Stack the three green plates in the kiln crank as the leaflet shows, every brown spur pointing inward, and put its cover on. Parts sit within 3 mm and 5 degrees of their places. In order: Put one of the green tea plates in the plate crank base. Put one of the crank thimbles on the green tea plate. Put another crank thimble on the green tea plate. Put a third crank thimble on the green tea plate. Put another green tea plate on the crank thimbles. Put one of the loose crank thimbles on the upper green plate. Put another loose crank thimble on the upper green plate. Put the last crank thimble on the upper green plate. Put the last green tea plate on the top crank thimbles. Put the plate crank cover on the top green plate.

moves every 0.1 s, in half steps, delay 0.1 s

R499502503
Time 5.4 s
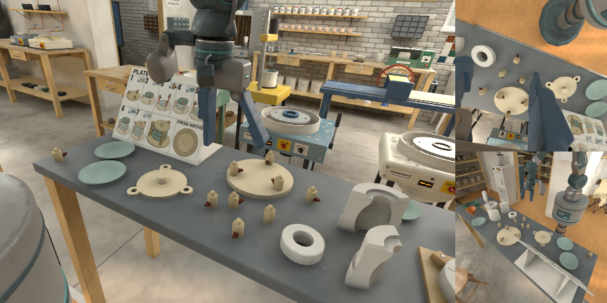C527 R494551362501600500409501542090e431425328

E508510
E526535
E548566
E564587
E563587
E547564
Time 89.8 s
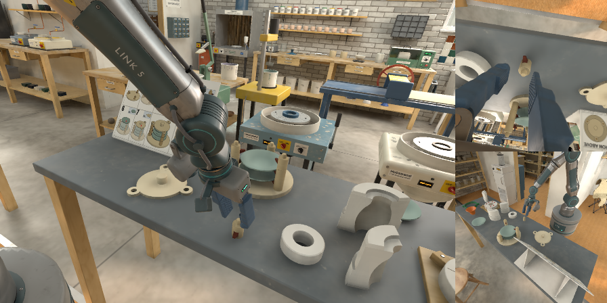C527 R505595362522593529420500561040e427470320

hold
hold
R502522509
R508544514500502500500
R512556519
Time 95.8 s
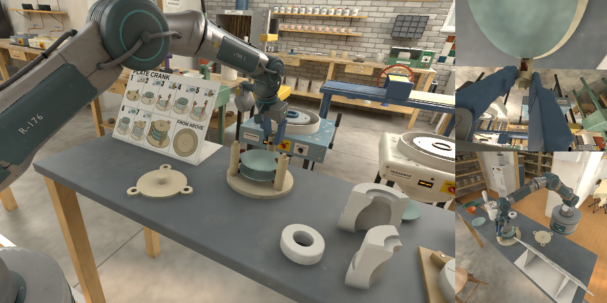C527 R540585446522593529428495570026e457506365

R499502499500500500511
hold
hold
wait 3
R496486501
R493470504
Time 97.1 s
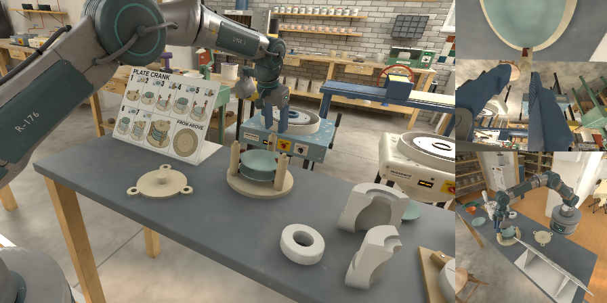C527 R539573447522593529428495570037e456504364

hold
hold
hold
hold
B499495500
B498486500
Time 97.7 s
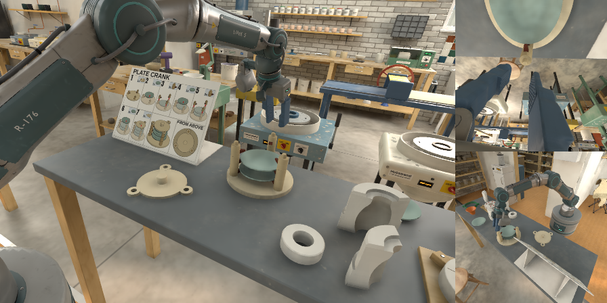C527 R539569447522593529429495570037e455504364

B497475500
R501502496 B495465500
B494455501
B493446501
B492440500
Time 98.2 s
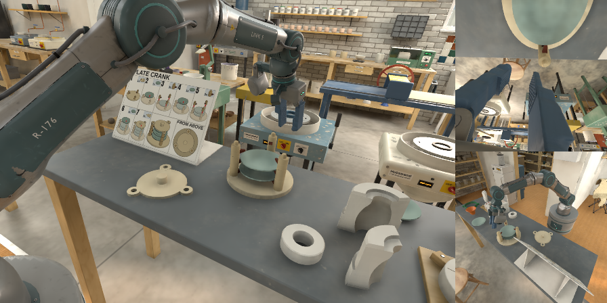C527 R551569440522593529429495570037e467503356

B491435500
B490431500
B490428500
B490428500
B491429500
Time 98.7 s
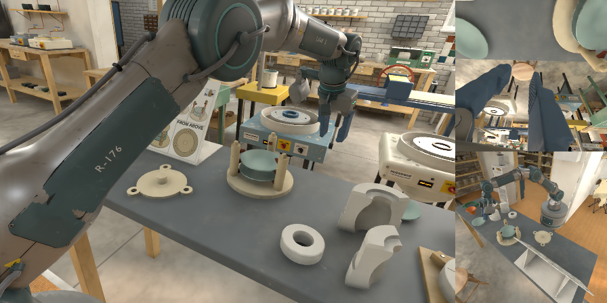C527 R579569421522593529428495570037e496503338

B491432500
B492437500
B492443500
B493451500
B494460500
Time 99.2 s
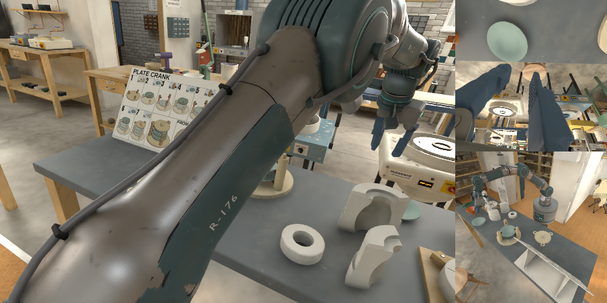C527 R608569403522593529428495570037e524503320

B496470500
B497480500
hold
hold
hold
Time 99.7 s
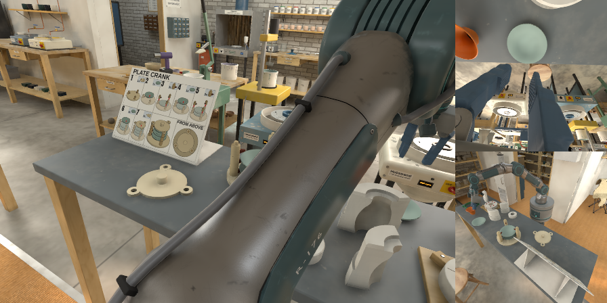C527 R620569396522593529428495570037e536503312

hold
hold
hold
hold
R496506499500510503500
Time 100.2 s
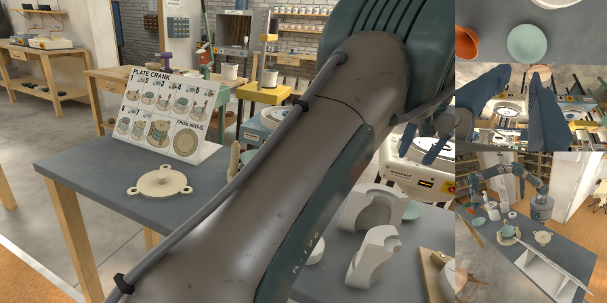C527 R620569396522593529428495570037e536503312

R497512497501522507500
R497518497503530508500
R497518497505534510500
R494520498504538511500
R497520498503538509500
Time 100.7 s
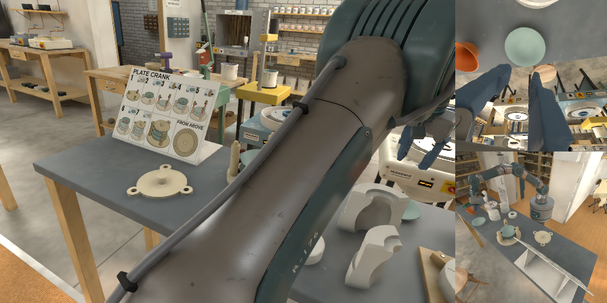C527 R620572396522594527443490582037e536504313

R496520498502538508500
R497520497502538510500
R496520499503538510500
R497520497504538509500
R495520497505536507500
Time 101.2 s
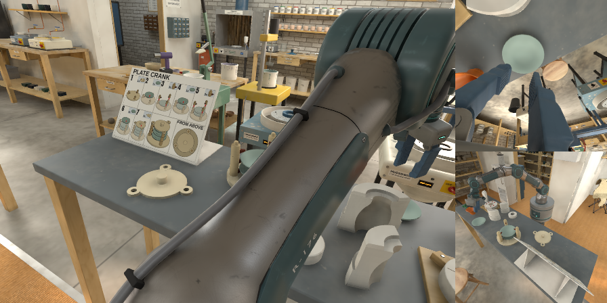C527 R620577395521595522476483596037e537507316

R496520497503538506503
R496522498504538506500
R496522498502538508500
R496520496503538508500
R497520496503538506500
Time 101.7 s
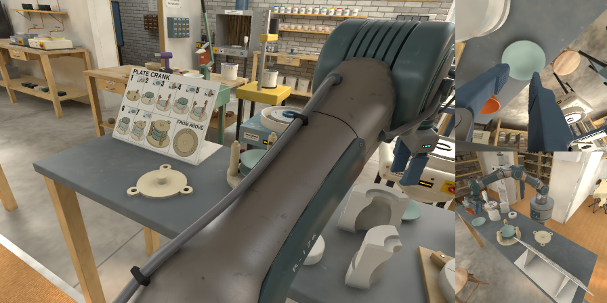C527 R619583395521596518510480597040e538510317

R497520496503538505500
R497520497504538505500
R497520499504538505500
R497520497504538505500
R496520497502538504500
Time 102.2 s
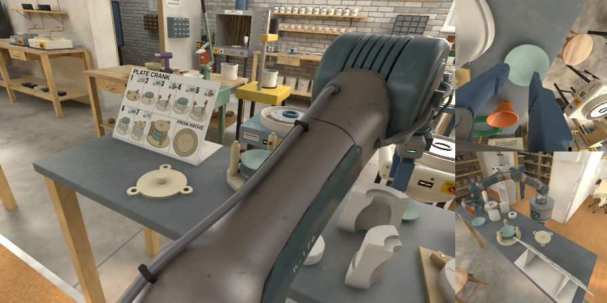C527 R619588395521597514543478587040e539513319

R496520498502538503500
R496520498502538503500
R497520497504538502500
R497520497504538502500
R494520497504540504500
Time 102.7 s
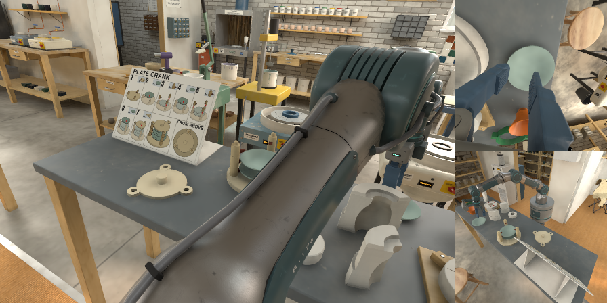C527 R619593395522597509571478567040e539516321

R494520498503540502500
R497520498503538502500
R497520498504538500500
R497520496504538500500
R497520497504538500500
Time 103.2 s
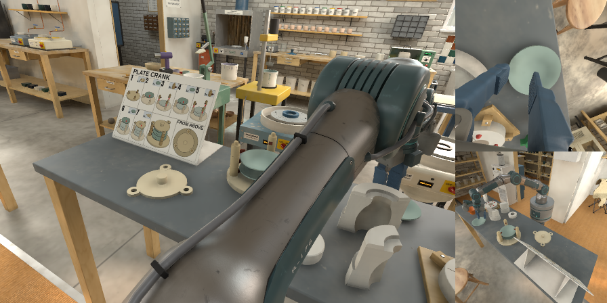C527 R619598394522597505590478537040e540519323

R497520497502538501500
R497516497502534500500
R496512497502526500500
R496506498502514500500
hold
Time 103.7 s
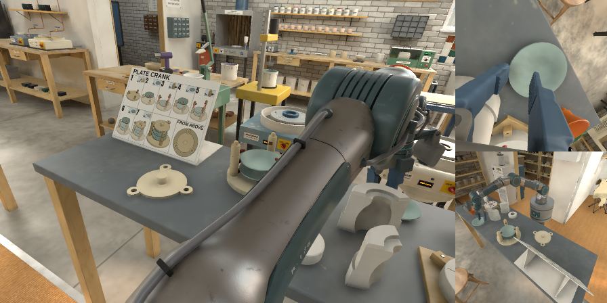C527 R619602394522598501597478508040e540523325

R498502498
hold
hold
hold
R490522499500500498500
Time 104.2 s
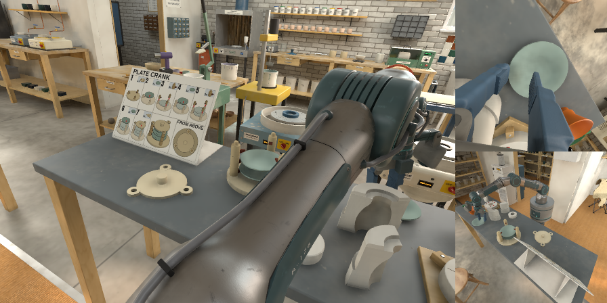C527 R619603394522598501597478506040e541523325

R486542501
R488546501
R494532500
R496516498
R496512498500500500460
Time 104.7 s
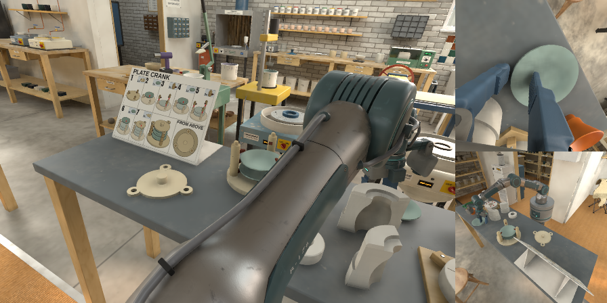C527 R618610395523597501597477506040e540524326

hold
hold
hold
R496510498
R494494498500500500500
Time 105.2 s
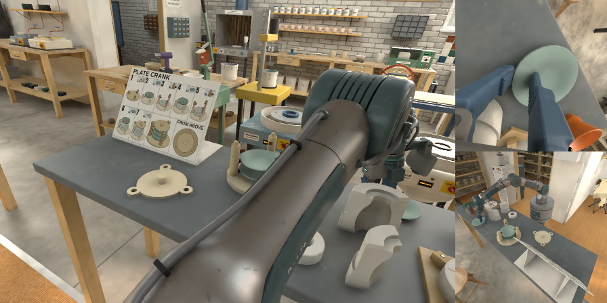C527 R618609395525597502597475506031e540523326

R494474498500500496500
R494458498501500488500
R498458496499500484500
R506458496499500480500
R518456497501500476500
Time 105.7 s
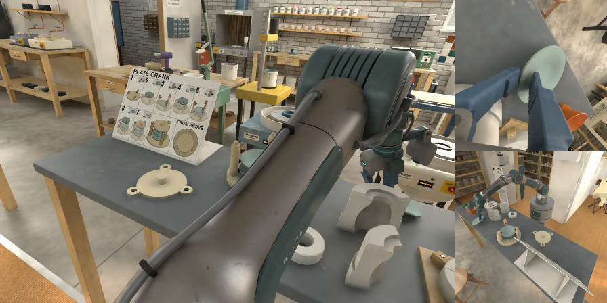C527 R618601395535594502593465505017e535515325

R526460498501500476500
R532462498501500476500
R532466500501500480500
R528474500501500484500
R516486499501500490500
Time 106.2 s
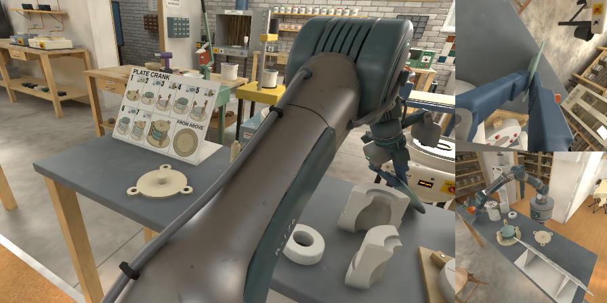C527 R625590395555583504583444505004e531509323

hold
hold
hold
hold
hold
R498468498
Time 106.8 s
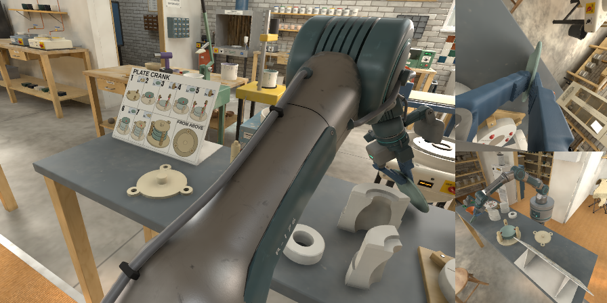C527 R628589395559581504581441505004e531509323

R494440500500498500500
R476426502504490502500
R453440509506480504500
R433460512510472505500
R421482516513468506500
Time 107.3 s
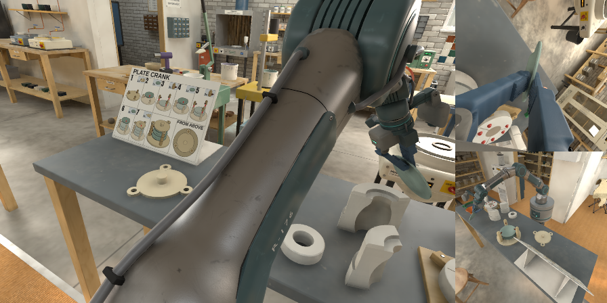C527 R624577396557582510581442509004e527501319

R414494516518466503500
R411496519518464500500
R406494519520466498500
R405494519520466497500
R401494518523468493500
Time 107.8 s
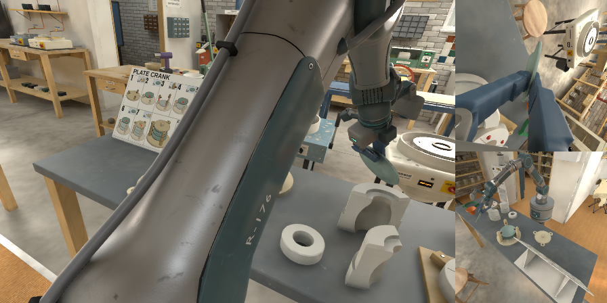C527 R603574401550579537576440525004e516486308

R398494520524470490500
R393494521525472487500
R392494521523474485500
R388494521523476480500
R386494521522478476500
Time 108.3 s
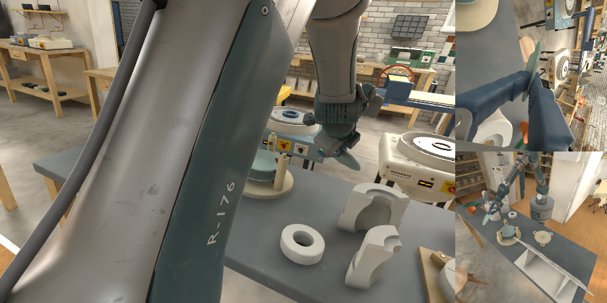C527 R578571406543564564563428530004e505477300

R388492521520480472500
R391492519519482470500
R394492519516484469500
R396492517516486468500
R400490517515488465500
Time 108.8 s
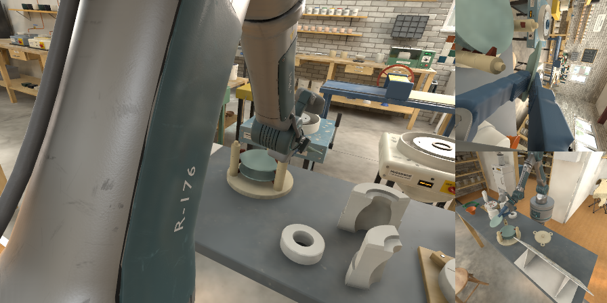C527 R550569411545540580538411524004e495475300

R407492514514492465500
R421494512510494470500
R441494509508496477500
R467498503506496485500
R487498501
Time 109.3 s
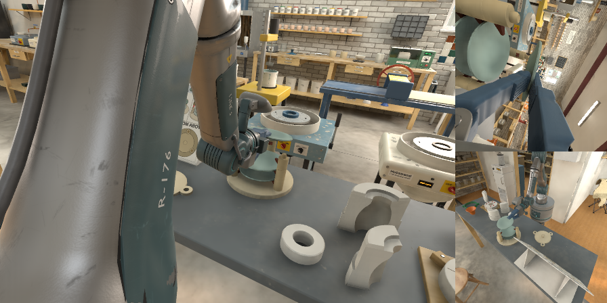C527 R528567415547520586511402516004e487477307

hold
hold
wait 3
R503502496
hold
R503500496
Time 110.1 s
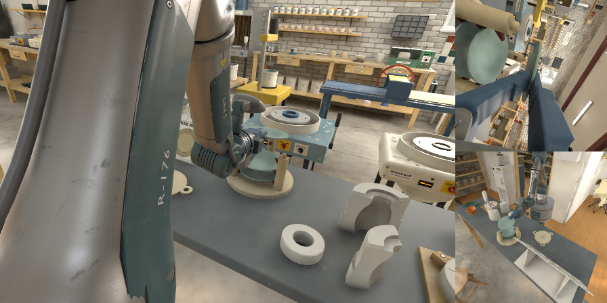C527 R526567415547517587508401515004e486477308

hold
hold
R499518498500498500500
R497534499
R497544499
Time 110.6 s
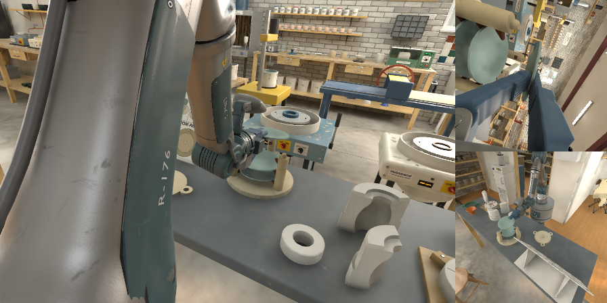C527 R526568415546517587508402515004e487478308

R499542498
R500536496500498500500
R501528497
R501514497
R499506498
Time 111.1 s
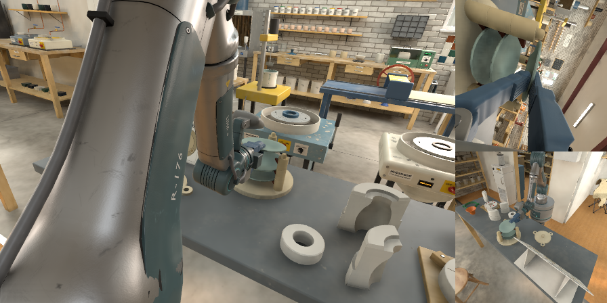C527 R526577415545518588508402516004e489483316

hold
R501502497
R501502497
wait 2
R499502498
R499502498502500499515
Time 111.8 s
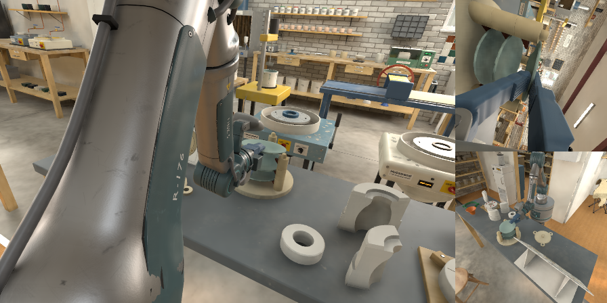C527 R526578415545518588508402516004e489483316

R499502498
hold
hold
R501500497500500500510
hold
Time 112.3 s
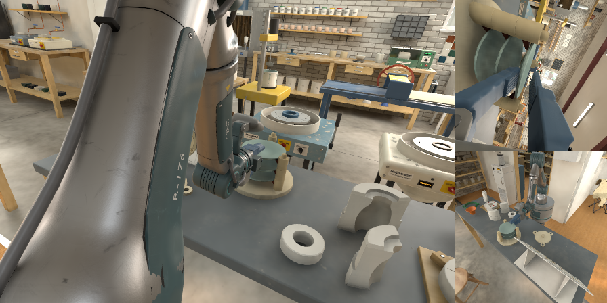C527 R526579415545517588508401515021e489484317

hold
hold
R491500482
R482498466
R477488456495500503500
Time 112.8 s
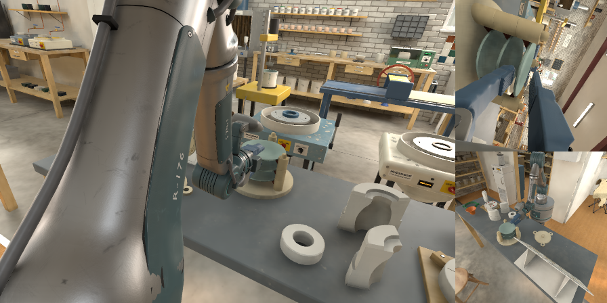C527 R525579413545517588508402516031e488483317

R479476459489500506500
R478462471479498507500
R475460482471494506500
R466476491470484499500
R458502496471478492500
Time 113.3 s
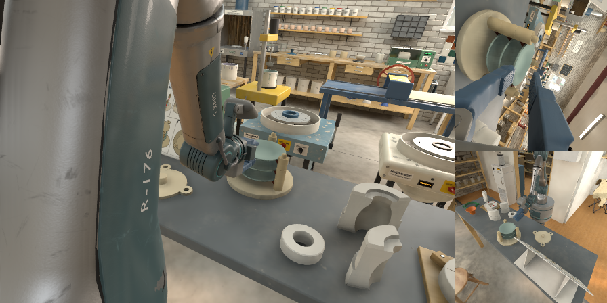C527 R519571406542533585511406531031e484474300

R455518503475474487500
R451518502477474485500
R451516500478472484500
R452516499477472484500
R455516500478472484500
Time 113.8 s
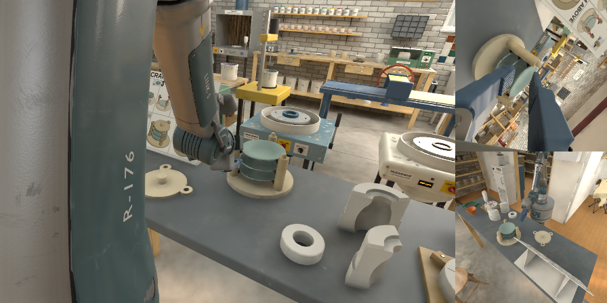C527 R507574406528547584489415551031e482471294

R453516500479472485500
R454516499480472486500
R454516500479472485513
R456516499480470484500
R456516499481470485500
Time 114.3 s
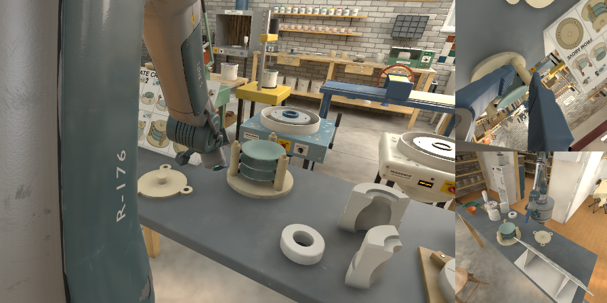C527 R495579407516559579464429560032e480470293

R456516498482470485500
R455516498481470484500
R456514500482470484500
R456514498482470485500
R456514500485468484500
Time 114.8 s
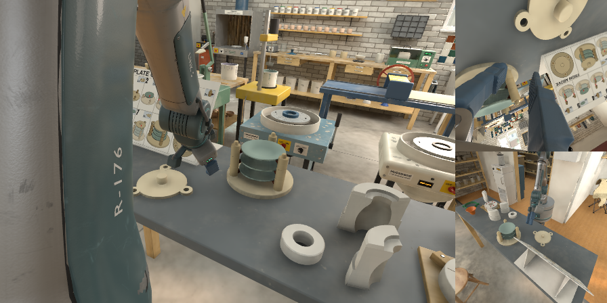C527 R484583407505570571439446558044e478471294

R455514498484468484500
R455514499484470485500
R456514498484470485500
R456514498485468484500
R456514497485468484500
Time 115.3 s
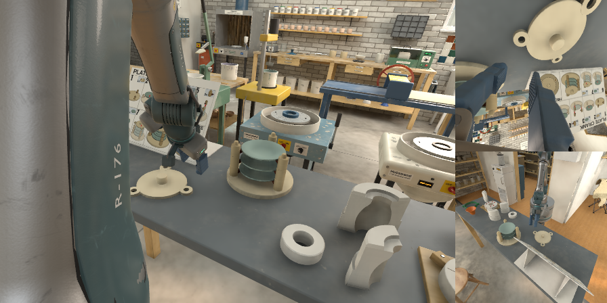C527 R474586407498579561418464545044e477472297

R458514498486468486500
R459514496485468486500
R461512497487468485500
R462512498486468484500
R461514498488468485500
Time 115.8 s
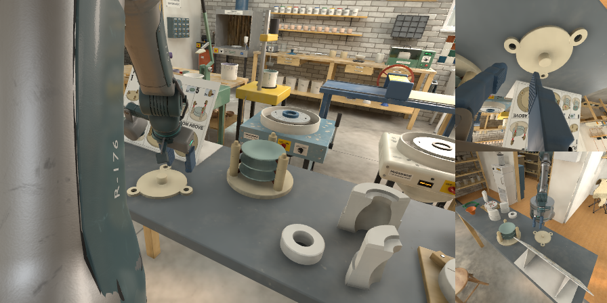C527 R463590407495587549404482522044e473474301

R462514497487468485500
R462514496486468485500
R465512497486468486500
R470512496489472489500
R478508498492478490500
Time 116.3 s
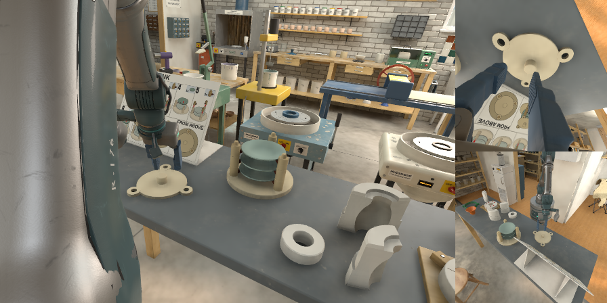C527 R454593407495593537400497496044e469477307

R486504497
R494502497498496498500
hold
hold
hold
R498524504
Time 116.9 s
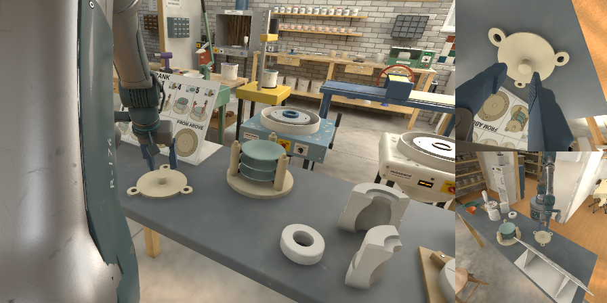C527 R451594407496594534401500488044e468478309

R497548512
R496562518
R498556518
R499544512
R499530508
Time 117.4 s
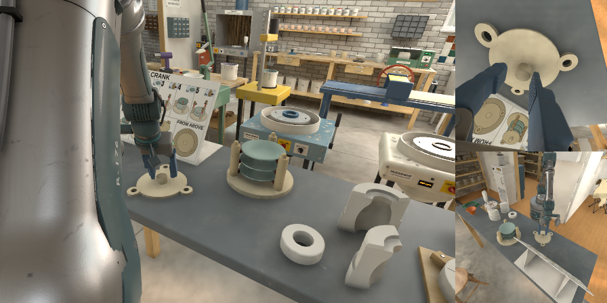C527 R450604411496594534401500488044e466483317

R500514504
hold
R502502498500500502460
R502502498500500502460
R502502498500500500460
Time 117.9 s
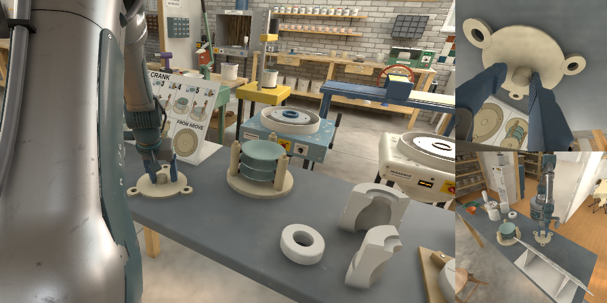C527 R450608412496594534401500488044e466486320

R500502498502500500460
R500502498502500500469
hold
R500502498500500498500
hold
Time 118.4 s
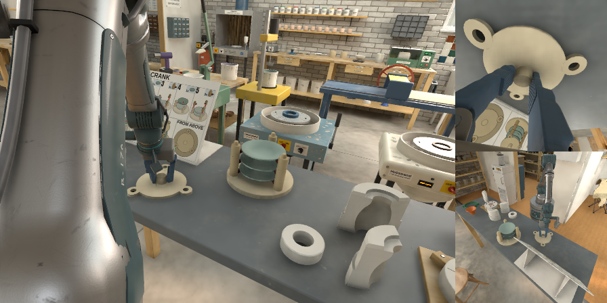C527 R450608412495594534401499488030e466486320

hold
R500472498
R500440498
R500408498
R502398496
R506394499500502500500
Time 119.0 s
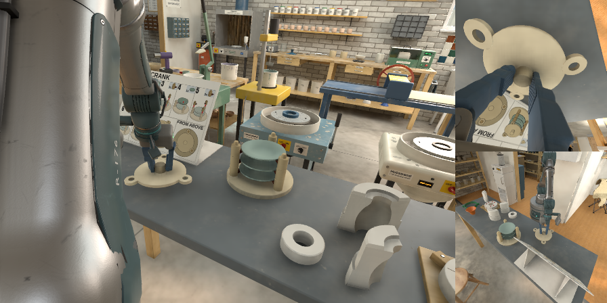C527 R450596412496594534401500488030e467482315

R514398502500504500500
R538410506500508500500
R563424510500514500500
R587446516498520500500
R601466518498522500500
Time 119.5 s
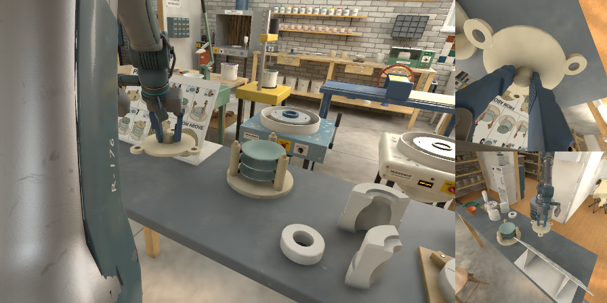C527 R459573414498594533400499496030e471476305

R608478520500524498500
R610482519500524498500
R609482519500524498500
R611484518500524498500
R610482518502524498500
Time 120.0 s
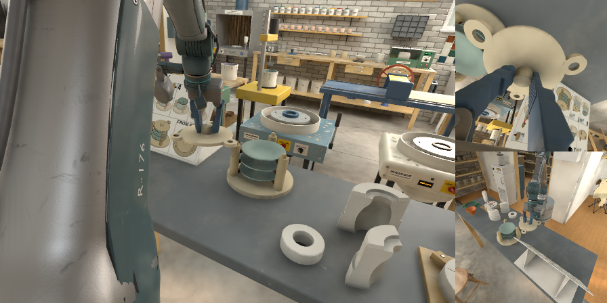C527 R487568419505595532401499517030e479477308

R609482517502524498500
R609482517501524498500
R609482519501522498500
R607484519504522499500
R603488517504520499500
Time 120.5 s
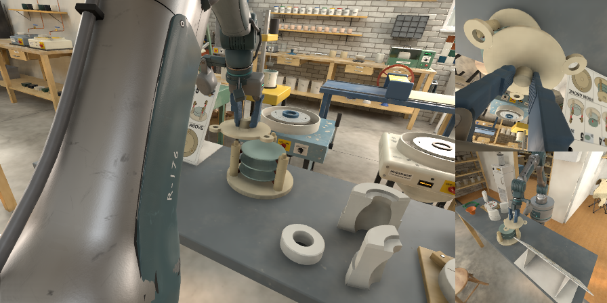C527 R515563424512595530407500537030e487481313

R572510511504514498500
R537532505501508497500
R512530501501504497500
R501512497
R500500496
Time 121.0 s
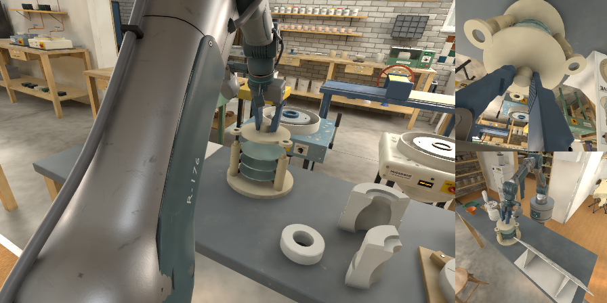C527 R528568427515594531411500545030e493485318

hold
hold
R499500498
hold
hold
R500516496
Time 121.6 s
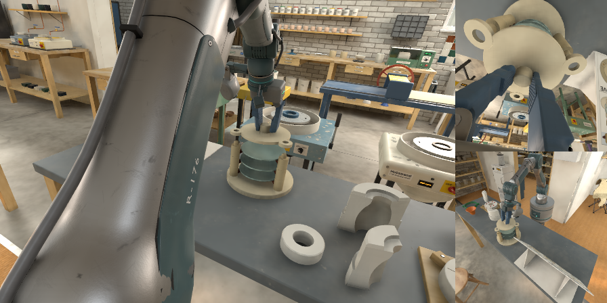C527 R528568427515594531411500545030e493485318

R502532495499500503500
R502538495
R502530495
R500522496
R500518496
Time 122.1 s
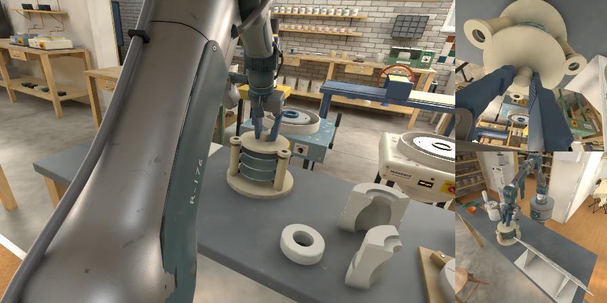C527 R528575427514594530411499545030e494486319

hold
hold
R498500496
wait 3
R501502497500498500513
hold
